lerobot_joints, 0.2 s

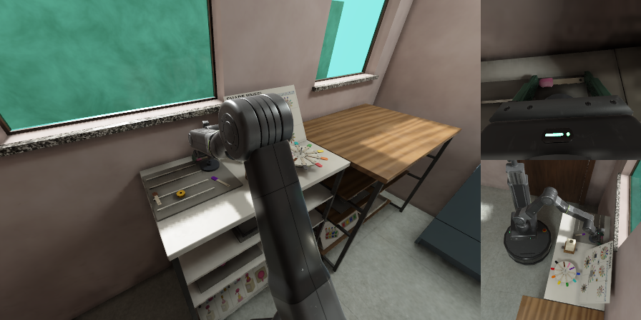R joints -72 44 66 4 28 -5, 339 682 24, 18 66 -73, 96 -26 0, 91. Torso joints 195. Base. Head 42 34. Camera -104 62 496, 62 56 -55, 67 -74 0
{"j1.pos": -72.2, "j2.pos": 43.6, "j3.pos": 65.9, "j4.pos": 4.0, "j5.pos": 27.7, "j6.pos": -5.2, "grip.pos": 83, "t1.pos": 194.9, "forward.pos": 0.0, "left.pos": 0.0, "turn_left.pos": 0.0, "pan.pos": 42.1, "tilt.pos": 33.6}

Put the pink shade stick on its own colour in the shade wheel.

{"j1.pos": -72.2, "j2.pos": 43.4, "j3.pos": 65.7, "j4.pos": 4.0, "j5.pos": 28.1, "j6.pos": -5.2, "grip.pos": 73, "t1.pos": 195.0, "forward.pos": -0.1, "left.pos": 0.0, "turn_left.pos": 0.0, "pan.pos": 42.1, "tilt.pos": 33.6}
